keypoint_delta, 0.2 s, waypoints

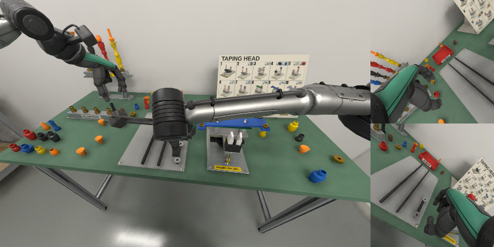R -29 306 252, 1 100 0, 9 0 100, 19, tips 17 23 106, 17 70 107, 6 44 75, -10 40 67, -21 39 60. L -249 194 394, -1 100 -1, -28 -1 -96, 56, tips 15 -11 125, 24 -82 126, 6 -82 125, -10 -40 66, -22 -39 59. Base. Head 7 31. Camera 407, -1 65 76, 100 2 0

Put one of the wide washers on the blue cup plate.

R496551501496501496498501505t500500500i500500500m500500500r500500500l500500500 L501499500500500501500500501t500500500i500500500m500500500r500500500l500500500 B500500500
